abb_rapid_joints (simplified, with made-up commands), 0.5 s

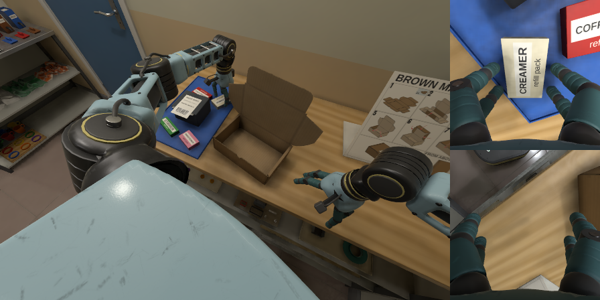R joints 88 30 -97 115 84 -76 9, 384 -21 959, 3 13 -99, 23 96 13, 112, tips 18 -66 131, 19 66 131, -19 66 131, -19 -66 131. L joints 63 55 -64 51 -104 83 73, 530 513 893, 0 0 -100, 16 99 0, 65, tips 19 41 131, 19 -40 132, -19 -40 131, -19 40 131. Torso joints 741. Base. Head 47 57. Camera 102 53 1427, 37 39 -84, 73 -69 0
T_ROB_R: MoveAbsJ [88.1,30.1,-97.3,115.1,83.5,-75.6,9.3], v10, fine, tool0;
T_ROB_R: g_MoveTo 111.7;
T_ROB_R: Set_thumb [18.5,-65.9,131.2];
T_ROB_R: Set_index [18.6,66.1,130.9];
T_ROB_R: Set_middle [-18.6,66.2,130.9];
T_ROB_R: Set_ring [-18.6,-66.4,130.9];
T_ROB_L: MoveAbsJ [62.6,55.4,-63.5,50.9,-103.8,83.0,73.5], v10, fine, tool0;
T_ROB_L: g_MoveTo 64.8;
T_ROB_L: Set_thumb [18.7,40.5,131.2];
T_ROB_L: Set_index [18.6,-40.5,131.6];
T_ROB_L: Set_middle [-18.6,-39.7,131.3];
T_ROB_L: Set_ring [-18.6,39.9,131.5];
Set_torso [741.0];
Set_base [0.0,0.0,0.0];
Set_head [46.7,57.3];

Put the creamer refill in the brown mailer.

T_ROB_R: MoveAbsJ [88.0,29.9,-97.3,114.7,83.6,-75.6,9.2], v10, fine, tool0;
T_ROB_R: g_MoveTo 111.4;
T_ROB_R: Set_index [18.6,66.0,131.0];
T_ROB_R: Set_middle [-18.6,66.1,131.0];
T_ROB_R: Set_ring [-18.6,-66.3,130.9];
T_ROB_L: MoveAbsJ [61.7,54.1,-63.7,48.7,-103.9,81.3,72.6], v30, fine, tool0;
T_ROB_L: g_MoveTo 53.7;
T_ROB_L: Set_thumb [18.7,34.4,131.2];
T_ROB_L: Set_index [18.6,-34.7,131.0];
T_ROB_L: Set_middle [-18.6,-33.2,131.0];
T_ROB_L: Set_ring [-18.6,34.3,131.2];
Set_base [0.0,0.2,0.0];
